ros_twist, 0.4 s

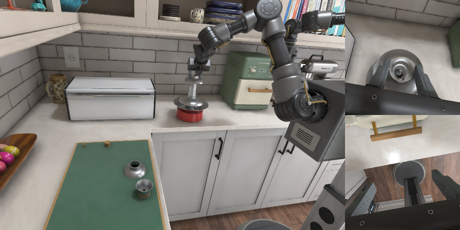R 457 5 338, 0 0 -100, 0 -100 0, 110. L 543 475 265, 69 -13 -71, -18 -98 1, 46. Camera -456 883 532, 86 -26 -44, -25 -97 8

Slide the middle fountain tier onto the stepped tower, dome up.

right_twist: {linear: {x: 0.000, y: 0.000, z: 0.000}, angular: {x: 0.00, y: 0.00, z: 0.00}}
right_gripper: {position: 0.110}
left_twist: {linear: {x: 0.000, y: 0.002, z: -0.069}, angular: {x: 0.00, y: 0.00, z: 0.00}}
left_gripper: {position: 0.037}
